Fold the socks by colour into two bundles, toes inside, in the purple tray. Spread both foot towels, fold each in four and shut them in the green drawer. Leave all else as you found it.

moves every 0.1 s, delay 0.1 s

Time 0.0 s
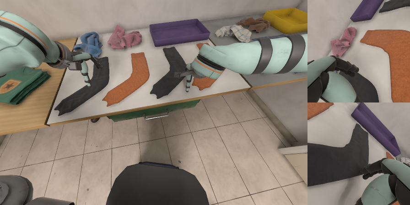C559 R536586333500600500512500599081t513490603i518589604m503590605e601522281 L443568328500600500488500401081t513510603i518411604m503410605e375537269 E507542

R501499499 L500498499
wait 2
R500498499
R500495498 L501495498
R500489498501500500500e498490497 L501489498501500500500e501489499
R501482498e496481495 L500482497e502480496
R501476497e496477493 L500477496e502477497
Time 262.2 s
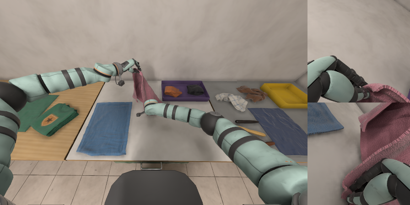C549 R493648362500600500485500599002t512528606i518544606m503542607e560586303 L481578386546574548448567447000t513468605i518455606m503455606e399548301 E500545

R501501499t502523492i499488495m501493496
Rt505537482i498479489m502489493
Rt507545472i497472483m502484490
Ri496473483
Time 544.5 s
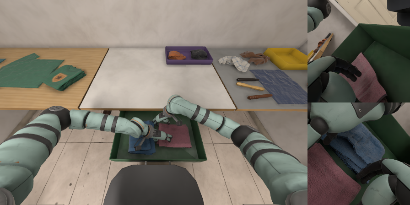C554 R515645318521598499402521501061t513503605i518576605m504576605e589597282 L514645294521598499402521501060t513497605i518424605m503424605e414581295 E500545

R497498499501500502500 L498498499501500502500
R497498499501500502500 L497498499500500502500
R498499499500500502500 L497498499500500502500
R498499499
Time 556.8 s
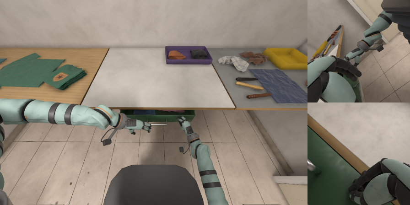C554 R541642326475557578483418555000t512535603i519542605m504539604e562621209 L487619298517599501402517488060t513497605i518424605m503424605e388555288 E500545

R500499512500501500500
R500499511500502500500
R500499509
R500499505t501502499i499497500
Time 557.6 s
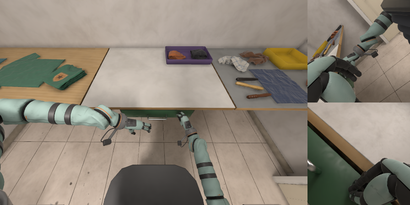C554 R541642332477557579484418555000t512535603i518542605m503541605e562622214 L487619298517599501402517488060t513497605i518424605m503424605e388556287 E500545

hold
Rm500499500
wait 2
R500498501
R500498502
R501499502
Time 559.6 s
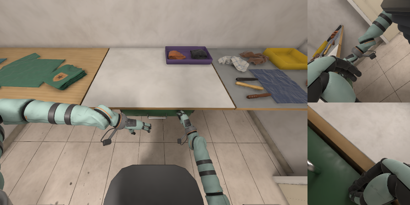C554 R541642335477557579484418555000t512535603i518542605m503540605e562623217 L487619298517599501402517488060t513497605i518424605m503424605e388556287 E500545

R500499500
R500499501
R500498502
R500498503
Rt500502499i500498499
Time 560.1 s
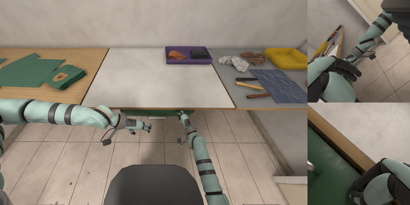C554 R541642335477557579484418555000t512534603i518541605m504538604e562623218 L487619298517599501402517488060t513497605i518424605m503424605e388556288 E500545

R500499503
hold
hold
R501498496i500499500m500504501
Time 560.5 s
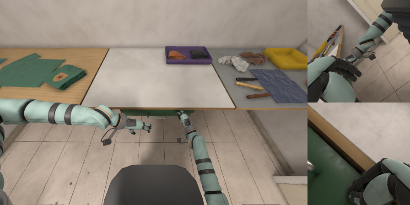C554 R541642336477557579484418555000t512534603i518541605m504537604e561623218 L487619298517599501402517488060t513497605i518424605m503424605e389556288 E500545

R501497490499499500500t500494501i500507502m499512503
R501497484499498499500t500478502i502522503m499523503
R501497481499498500500t500467501i500531501m500530501
R501497481499498500500t500472500i500528499m500528499
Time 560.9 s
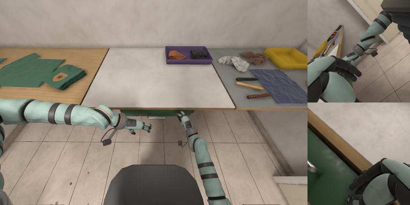C554 R541641330476558578483419555028t512518605i520559608m503558607e564622212 L487619298517599501402517488060t513497605i518424605m503424605e388556287 E500545

R502497481499498500500i498518498
R502496482499498500500i499508498
R503495483499497499500t500498500i499503499
R505494483498497499500e524493488
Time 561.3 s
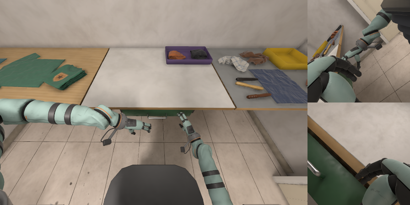C554 R542640322474560576480420556062t512501604i518576606m503576606e569620205 L487619298517599501402517488060t513497605i518424605m503424605e389556287 E500545

R506493482498497500500e528492489
R508492482498496500500t500501500e529490489
R508491482498496499500
R508490483498496499500
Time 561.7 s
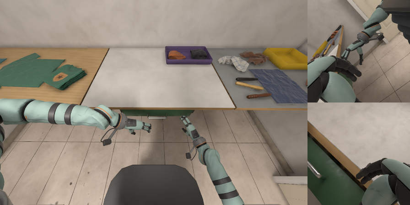C554 R545637314471563572476422558062t512502604i518576605m503576606e582615200 L487619298517599501402517488060t513497605i518424605m503424605e388556287 E500545

R509491484498496499500
R509491485498496499500
R508491486498496499500
R507492487498496499500
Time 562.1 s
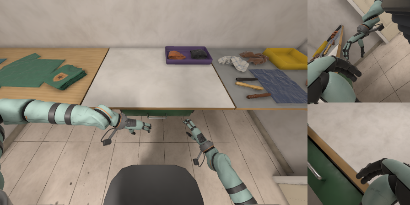C554 R548634307468566568471425559062t512502604i518576605m503576606e593609197 L487620298517599501402517488060t513497605i518424605m503424605e388556287 E500545

R505494489
R503496493500499500500
hold
hold
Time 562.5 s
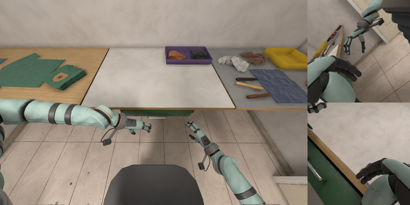C554 R550632304466567566470426559062t512502604i518576605m503576606e596606195 L487620298517599501402517488060t513497605i518424605m503424605e388556288 E500545

hold
hold
hold
hold
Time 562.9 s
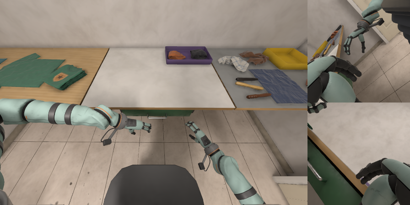C554 R550633304466567566470425559062t512502604i518576605m503576606e596606195 L487620298517599501402517488060t513497605i518424605m503424605e388556287 E500545

hold
hold
hold
hold
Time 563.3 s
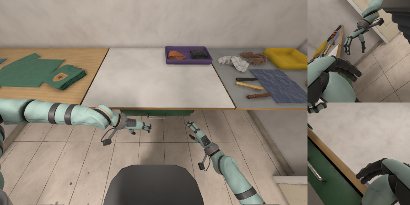C554 R550633304466567566470425559062t512502604i518576605m503576606e596606195 L487620298517599501402517488060t513497605i518424605m503424605e388556287 E500545

done
